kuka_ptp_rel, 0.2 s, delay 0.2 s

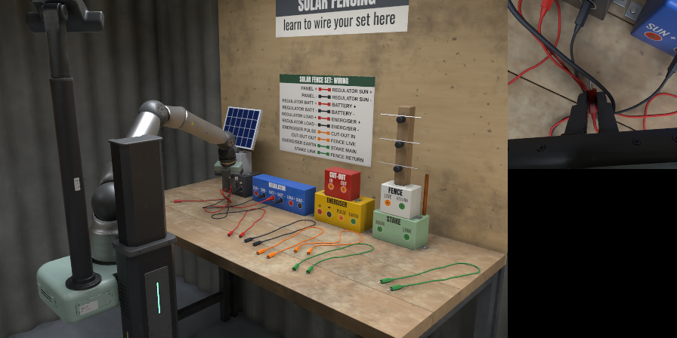R joints 52 51 -34 75 38 52 -35, 263 -638 74, 12 -19 -98, -86 -51 0, 12. Torso joints 485. Base. Camera -1193 587 630, 71 -66 -24, -68 -73 -1

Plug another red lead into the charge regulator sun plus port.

PTP_REL {A1 2.03, A2 5.19, A3 -2.56, A4 -7.51, A5 1.68, A6 3.40, A7 8.22}
GRIP(0.0)
